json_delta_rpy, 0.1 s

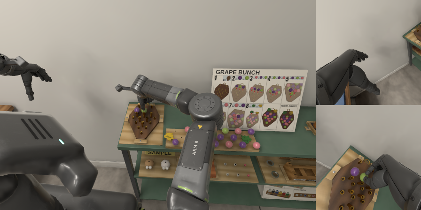R 613 -44 71, -10 0 -99, 99 5 -10, 0, tips 15 37 124, 16 57 125, 6 44 72, -10 40 63, -21 39 57. L 466 333 289, 0 0 -100, -100 0 0, 96, tips 15 12 123, 21 -106 124, 4 -106 125, -13 -107 122, -28 -104 102. Base. Camera -26 -205 714, 71 10 -70, 11 -99 -2

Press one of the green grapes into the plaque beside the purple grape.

{"right": {"position": {"x": -4.6, "y": -6.3, "z": 7.5}, "grip": 0.21, "thumb": {"thumb_x": 0.4, "thumb_y": -6.7, "thumb_z": 0.2}, "index": {"index_x": 0.0, "index_y": 7.1, "index_z": -0.1}}}
